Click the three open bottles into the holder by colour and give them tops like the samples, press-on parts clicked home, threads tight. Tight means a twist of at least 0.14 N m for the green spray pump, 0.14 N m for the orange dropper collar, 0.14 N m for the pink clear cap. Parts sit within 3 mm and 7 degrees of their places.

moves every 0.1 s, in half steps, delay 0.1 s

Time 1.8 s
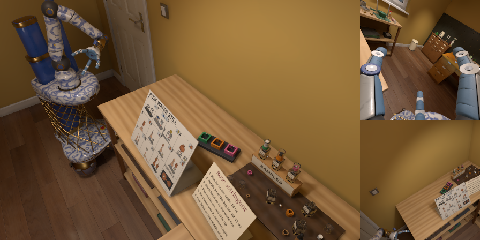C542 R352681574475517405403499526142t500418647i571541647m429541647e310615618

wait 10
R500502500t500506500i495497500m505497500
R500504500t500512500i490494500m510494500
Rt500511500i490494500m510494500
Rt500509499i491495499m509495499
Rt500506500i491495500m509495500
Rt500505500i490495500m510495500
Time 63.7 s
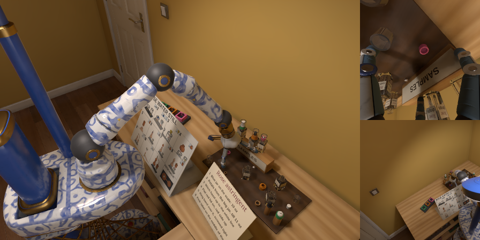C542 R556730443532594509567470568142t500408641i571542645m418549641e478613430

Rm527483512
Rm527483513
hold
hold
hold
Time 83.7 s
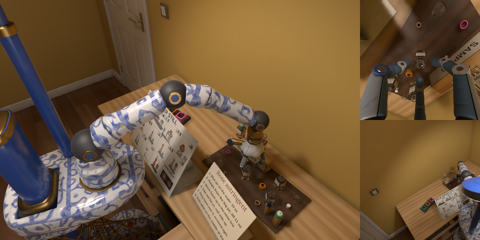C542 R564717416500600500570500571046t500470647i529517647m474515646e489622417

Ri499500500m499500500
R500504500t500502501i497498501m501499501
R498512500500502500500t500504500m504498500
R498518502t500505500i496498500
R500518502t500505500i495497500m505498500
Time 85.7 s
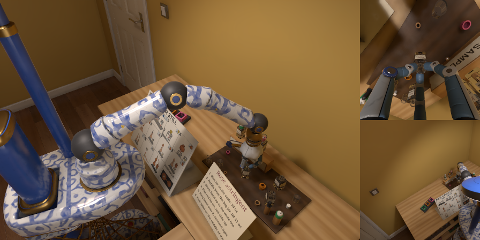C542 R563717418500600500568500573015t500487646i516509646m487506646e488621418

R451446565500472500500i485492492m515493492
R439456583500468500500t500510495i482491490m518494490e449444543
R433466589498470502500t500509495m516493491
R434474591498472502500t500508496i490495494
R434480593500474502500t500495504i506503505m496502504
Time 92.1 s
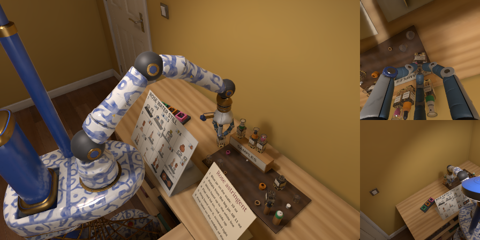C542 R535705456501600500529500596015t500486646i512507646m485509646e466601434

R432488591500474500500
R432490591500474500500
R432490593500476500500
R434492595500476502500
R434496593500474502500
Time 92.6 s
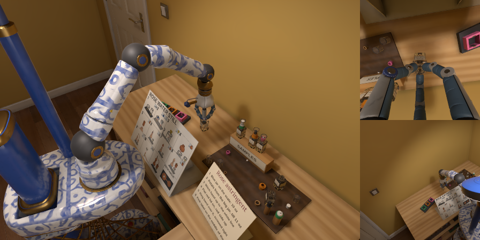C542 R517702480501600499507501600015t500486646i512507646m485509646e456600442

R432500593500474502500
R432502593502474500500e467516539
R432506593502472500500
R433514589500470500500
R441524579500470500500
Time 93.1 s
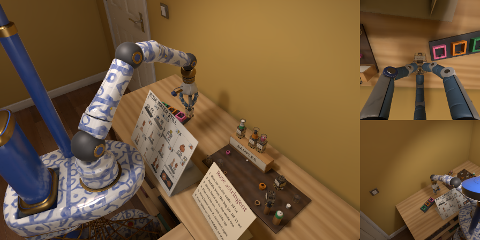C542 R499703504500600499483501598015t500486646i512507646m485509646e449605452

R461534553502476500500
R480538526502486500500
R494526508502494500500
R498510502
R500500498
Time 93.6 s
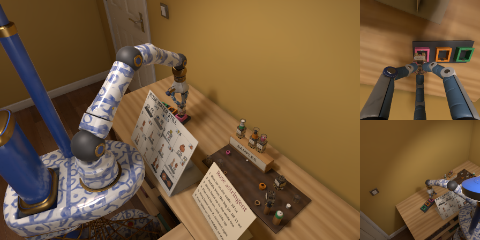C542 R492710514500600500468500595015t500486646i512507646m485509646e448610456

hold
hold
hold
Ri481492489
hold
hold
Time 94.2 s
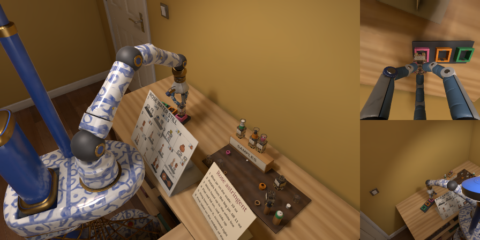C542 R492710514500600500468500595015t500486646i512507646m485509646e448610456

R496512504
R492526508498502500500
R494530508
R498526502
R500522500502500500500
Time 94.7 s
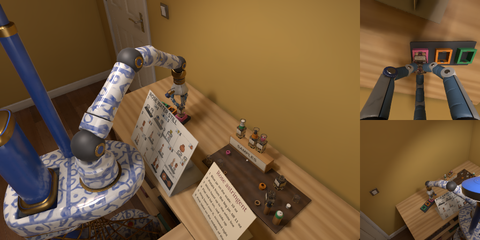C542 R491715515500600499469501595015t500486646i512508646m485509646e449613458

R500520498
R500514500
hold
hold
hold
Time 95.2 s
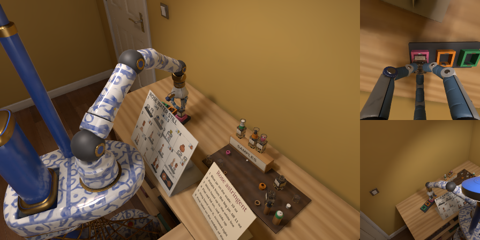C542 R491719515500600500469500595015t500486646i512508646m485509646e449615459

R500508500
R500518498
R500528498
R500536500t499513493i483491490m520488488
Rt500514493i483489489m519489489
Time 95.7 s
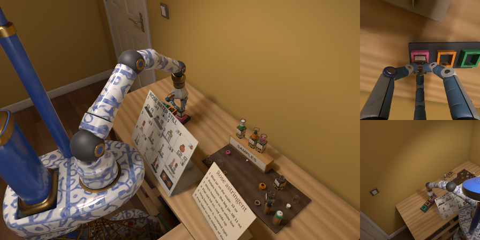C542 R491720515501600500469500595014t500486645i512508645m485509646e449615459

R502534500
R502534500
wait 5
R500516500t500511495i486491492m515491492
R500502500t500509496i488492494m513493494
R500498500t500507497i490494495m511494495
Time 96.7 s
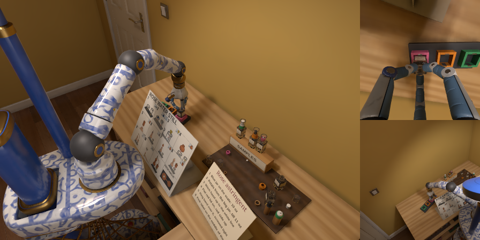C542 R491720515500600500469500595014t500486645i512507645m485509645e449615459

Rt500507497i491495496m510495496
R500496500t500506497i492495496m509495496
R500494500t500506498m508495497
R500492500i493496497
R500492498t500506498m508496497
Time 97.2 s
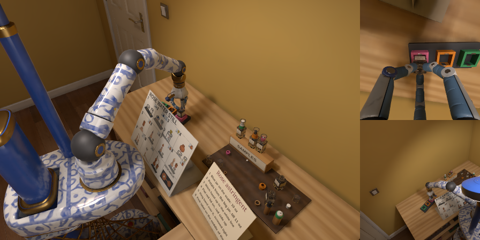C542 R491719515500600500469500595016t500485646i513507646m484509646e449614459

hold
R500494500m508496496
Rt500505497
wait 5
Rt500503499i497498498m503498498
Rt500499500i500501500m499500500
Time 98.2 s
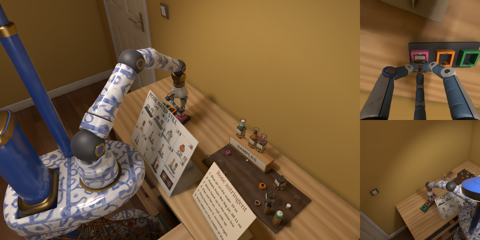C542 R491718515500600500469500595016t500485646i513507647m484509647e449614458

Ri501501500
Rt500498500i501501500m498501500
Rt500498500i502501500m498501500
Rt500497500i503502500m497502500
Rt500492500i509505500m493504500
Rt500487500i513507500m489506500
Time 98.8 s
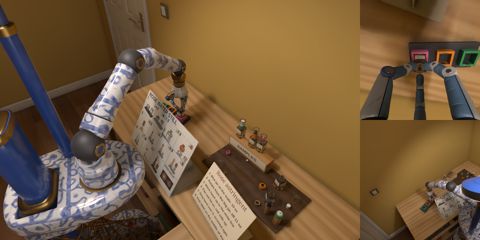C542 R491718515500600500469500595023t500481646i516509647m481511647e449614458

Rt500483500i516509500m486508500
Rt500482500i516510500m484509500
Rt500481500i516510500m484509500
Rt500482500i517510500m484510500
Rt500482500i517510500m483510500
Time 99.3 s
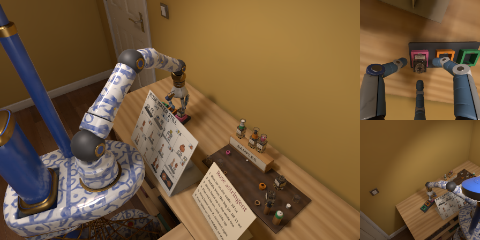C542 R491718515500600500469500595073t500455647i537522647m461522647e449614458

Rt500482500i517510500m483510500
Rt500482500i516509500m483509500
Rt500481500i516509499m484509499
Rt500482500i516509499m486508499
hold
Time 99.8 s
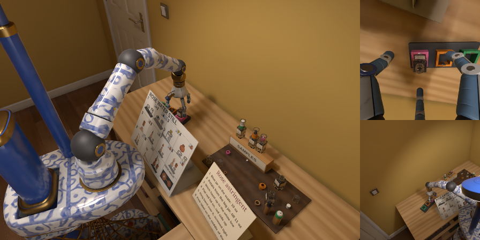C542 R491718515500600500469500595131t500426647i563536647m436537647e449614458

hold
Rt500499500
hold
hold
R502486496502498498500
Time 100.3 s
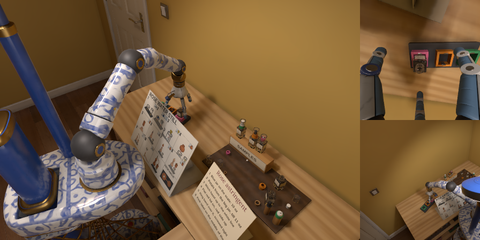C542 R491718515500600500469500595142t500417647i571541646m429541646e449614458

R504462494504496496500
R514452482510490492500
R527458464518484484500
R537472449520480480500
R541480445516480480500
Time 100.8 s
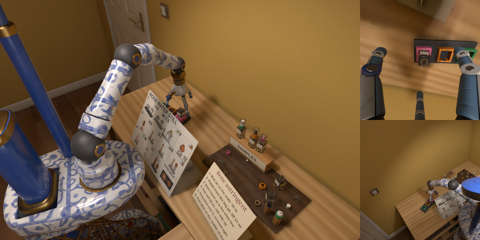C542 R495710510508599510461494592142t500418647i571541646m429541646e448601449

R543486445512482482500e501460456
R545488445510484484500
R545488445508486484500
R545490445506486484500
R545492445502486486500
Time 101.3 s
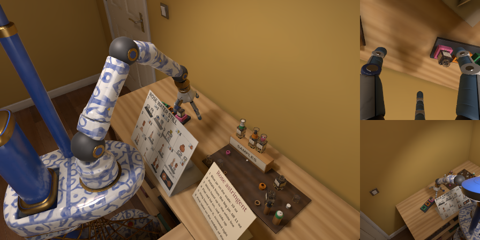C542 R507706496521595522446493584142t500418647i571541646m429541646e450592437

R545494445498486488500
R545494445496486492500
R545494445494488492500
R547494445494488494500
R545494447494488494500
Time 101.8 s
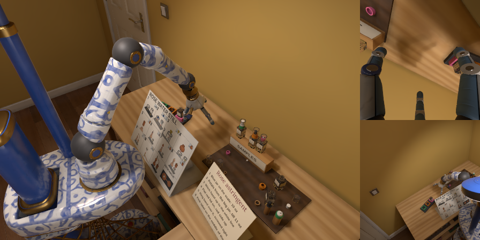C542 R519704482527594523435500576142t500418647i571541646m429541646e456590429

R547496445492488494500
R547496445492488494500
R545498445492488494500
R545498445492488494500
R545498445492488494500
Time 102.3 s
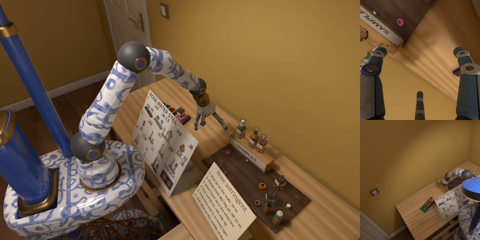C542 R531704468529594520427508568142t500418647i571541646m429541646e462591421

R547500445492488496500
R547500445492488496500
R547502445492488496500
R545502447492488494500e520508480
R545502445492488494500e520510480
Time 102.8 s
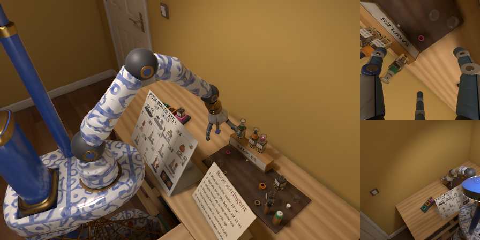C542 R543704454531594517420516559142t500418647i571541646m429541646e468593414

R545502445492486496500e522514478
R547504445490486498500e526518476
R547506447488488500500
R545508447488488502500
R545508447488486504500
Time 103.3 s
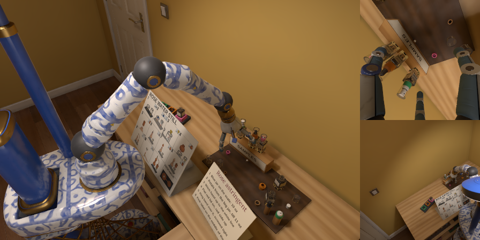C542 R555705440530595512414522547142t500418647i571541646m429541646e475598408

R545510447488486506500
R545516447488486506500
R545520449488484506500
R543526451490482508500
R539534455490482508500
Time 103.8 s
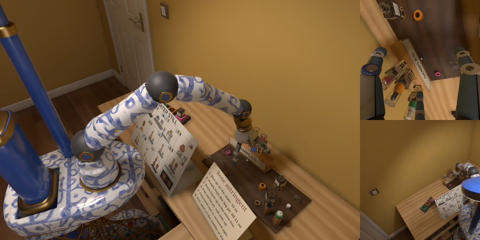C542 R567709426523597506407520532142t500418647i571541646m429541646e485609402

R531544463492484506500
R518550480494490504500
R508542492496494502500
R502520498
R500504500
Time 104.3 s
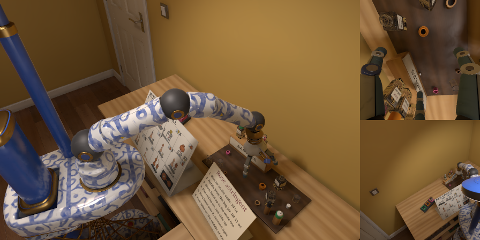C542 R572720420518598502404517521142t500418647i571541646m429541646e491620400

hold
hold
hold
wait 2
R500518504502500500500
R502536510
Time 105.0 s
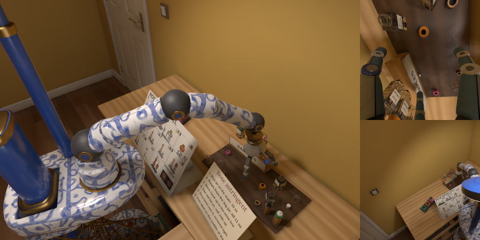C542 R572721420518598503404517521142t500418647i571541646m429541646e491620400

R502544510
R502540510500502500500
R502534508
R502532506
R498522508
